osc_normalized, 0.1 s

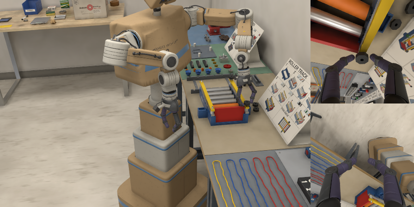R 342 -328 185, 0 0 -100, -98 18 0, 27, tips 0 -22 146, 0 21 147. L 460 153 118, 25 -11 -96, 40 92 0, 38, tips 0 27 146, 0 -27 147. Base. Camera 1089 -1250 995, -58 64 -50, 76 64 -5

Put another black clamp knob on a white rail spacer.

[0.000, 0.000, 0.000, 0.000, 0.000, 0.000, 0.57, 0.000, 0.000, 0.000, 0.000, 0.000, 0.000, 0.000, 0.000, 0.000, 0.000, 0.000, 0.000, 0.37, 0.000, 0.000, 0.000, 0.000, 0.000, 0.000, 0.000, 0.000, 0.000]
